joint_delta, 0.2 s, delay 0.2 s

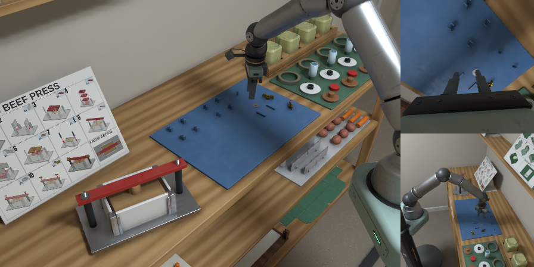R joints 66 44 6 86 -4 49 -54, 327 -519 88, 3 0 -100, -8 -100 0, 38. Torso joints 582. Base. Camera 624 676 892, -7 -77 -63, -99 10 -1

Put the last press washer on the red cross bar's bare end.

R521546487469491492479500 B500500500
